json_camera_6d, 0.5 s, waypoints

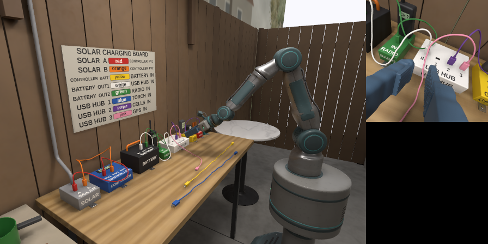R 31 65 1208, -78 43 46, 39 -25 89, 22. Base. Camera 513, 0 -96 -27
{"arm": {"position": [0.031, 0.065, 1.208], "rotation": [-0.499, -0.866, -0.028, 0.387, -0.251, 0.887], "gripper": 0.022}, "base": [0.000, 0.000, 0.000]}

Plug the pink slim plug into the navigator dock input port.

{"arm": {"position": [0.036, 0.097, 1.109], "rotation": [-0.846, -0.513, -0.145, -0.022, -0.238, 0.971], "gripper": 0.022}, "base": [0.000, 0.000, 0.000]}
